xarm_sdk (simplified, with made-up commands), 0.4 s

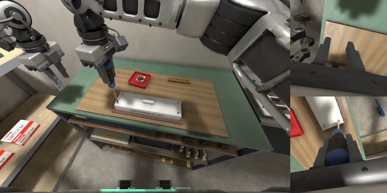R 403 124 211, 0 0 -100, -94 33 0, 29. L 444 335 169, 0 0 -100, 98 -20 0, 32. Base. Head 0 50. Camera 117 0 449, 64 0 -77, 0 -100 0
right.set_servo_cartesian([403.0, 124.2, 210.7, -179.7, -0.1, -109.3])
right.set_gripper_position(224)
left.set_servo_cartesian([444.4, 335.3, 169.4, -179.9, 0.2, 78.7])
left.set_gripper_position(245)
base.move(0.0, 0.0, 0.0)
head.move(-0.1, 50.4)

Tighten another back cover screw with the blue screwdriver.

right.set_servo_cartesian([403.0, 124.3, 211.2, -180.2, -0.2, -57.5])
right.set_gripper_position(0)
left.set_servo_cartesian([444.4, 335.3, 169.3, -180.0, 0.2, 78.7])
head.move(0.0, 50.3)
